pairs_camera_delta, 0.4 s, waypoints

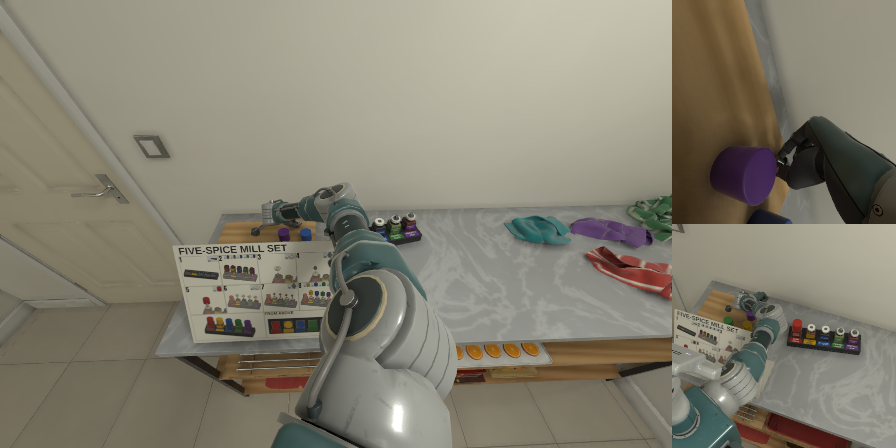R -171 1 966, 48 47 74, -39 -64 66, 0, tips 15 36 124, 16 58 126, 7 43 71, -10 40 63, -21 39 57. Base. Head -70 45. Camera 708, 0 -71 -71

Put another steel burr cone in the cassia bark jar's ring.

position x=+0 y=+2 z=+0 rotation rx=-0.3 ry=+0.0 rz=-0.1 grip=+1 thumb thumb_x=+1 thumb_y=+13 thumb_z=-5 index index_x=+3 index_y=-17 index_z=-6 middle middle_x=+0 middle_y=+0 middle_z=-5 ring ring_x=+0 ring_y=+0 ring_z=-5 little little_x=+0 little_y=+0 little_z=-3 | base forward=+0 left=+0 turn_left=+0.0 | head pan=+0.1 tilt=+0.0
